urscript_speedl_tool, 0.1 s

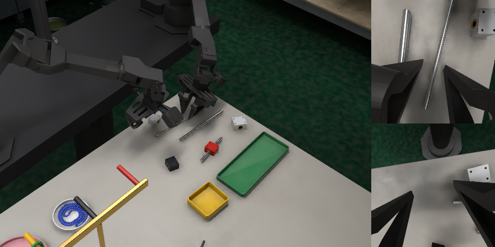R -83 921 904, -24 96 15, 58 1 81, 57. L 64 951 978, -23 96 -18, -63 -1 77, 30. Camera 989, 4 71 70, 100 -6 0

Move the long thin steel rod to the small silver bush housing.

speedl(in_tool([0.075, 0.055, 0.033, -0.01, 0.02, 0.00]), a=5) # right
rq_move(35) # right
speedl(in_tool([0.000, 0.000, 0.000, 0.00, 0.00, 0.00]), a=5) # left
rq_move(139) # left
